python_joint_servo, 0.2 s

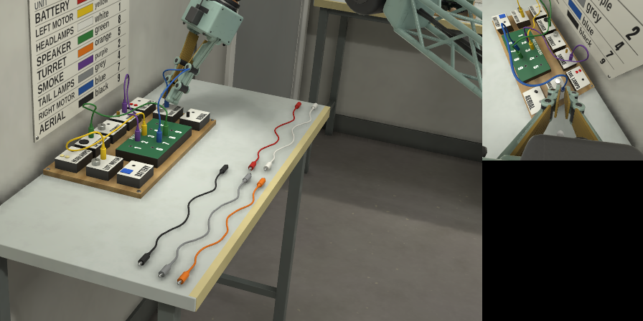R joints 35 71 35 31 77 -98, 1023 -491 850, 29 41 -87, 82 -57 0, 11. Torso joints 25. Camera 310 1178 1577, 27 -86 -44, -94 -34 8
arm.servo_j([0.613, 1.234, 0.605, 0.542, 1.335, -1.712])
arm.gripper.move(0.011)
torso.move(0.025)

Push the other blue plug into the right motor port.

arm.servo_j([0.613, 1.236, 0.603, 0.540, 1.336, -1.711])
arm.gripper.move(0.000)
